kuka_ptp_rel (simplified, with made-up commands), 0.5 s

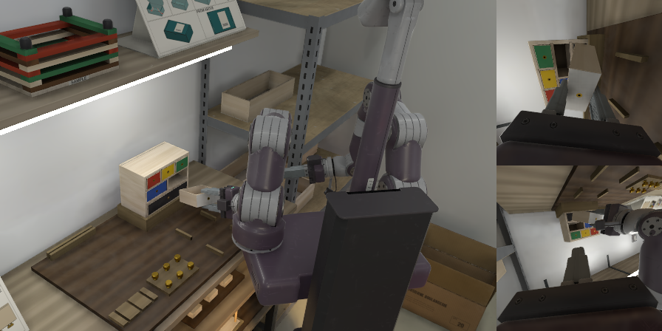R joints 4 25 45 102 -80 -74 9, 421 0 211, 26 93 -26, -96 28 1, 0. L joints -21 23 71 93 64 -77 84, 421 259 130, 69 67 -27, -34 -3 -94, 40. Torso joints 761. Base. Camera -866 490 1042, 83 -23 -51, -22 -97 8

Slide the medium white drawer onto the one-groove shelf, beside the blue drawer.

R: PTP_REL {A1 0.00, A2 -0.56, A3 0.83, A4 -0.48, A5 -0.05, A6 0.03, A7 0.19}
R: GRIP(0.4)
L: PTP_REL {A1 -0.92, A2 16.69, A3 -9.85, A4 -13.40, A5 13.48, A6 -9.59, A7 3.48}
L: GRIP(30.5)
